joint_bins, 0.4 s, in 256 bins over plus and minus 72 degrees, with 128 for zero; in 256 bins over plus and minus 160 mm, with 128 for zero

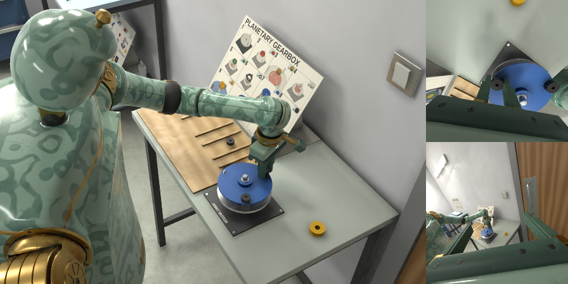R joints 21 60 22 107 -73 87 -64, 414 -331 1318, 39 92 -7, 92 -39 -6, 110. L joints 38 39 -36 94 94 -126 -149, 467 303 906, 0 0 -100, -69 -72 0, 25. Torso joints 397. Base. Camera 256 -589 1867, 5 73 -69, 100 -7 0

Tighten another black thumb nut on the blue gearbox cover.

128 128 128 128 128 128 128 255 127 127 130 127 128 126 114 92 128 128 128 128
